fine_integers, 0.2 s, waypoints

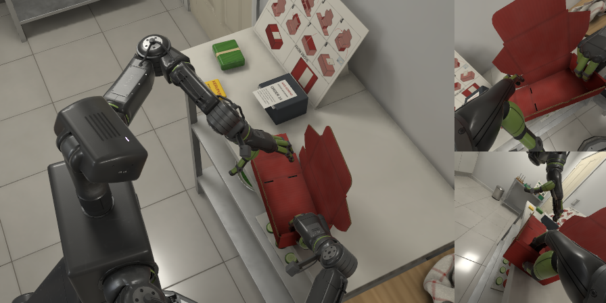R 475 -43 893, -1 33 -95, -1 95 33, 9, tips 16 35 124, 24 59 125, 6 58 125, -10 44 56, -22 42 51. L 441 139 969, -8 -14 -99, -100 -2 8, 96, tips 15 37 106, 21 -130 107, 4 -130 108, -13 -131 104, -31 -124 85. Base. Camera 89 -696 2244, 18 58 -80, 95 -32 -2
47494,-4309,89329,147,-30879,-5176,882,1622,3501,12359,2353,5948,12460,621,5817,12468,-1033,4413,5588,-2175,4192,5063,44077,13922,96924,21357,-20849,588,9600,1500,3651,10587,2115,-13019,10720,387,-13015,10814,-1274,-13086,10411,-3067,-12409,8462,0,0,0

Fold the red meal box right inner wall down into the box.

47747,-4178,89312,959,-30783,-5148,0,1472,6244,11110,2177,4720,11955,580,4621,11864,-1031,4377,5585,-2132,4178,5131,43902,17532,96887,20842,-20787,1614,9600,1497,3647,10624,2121,-13010,10731,386,-13014,10803,-1267,-13089,10404,-3173,-12433,8409,-19,0,-1
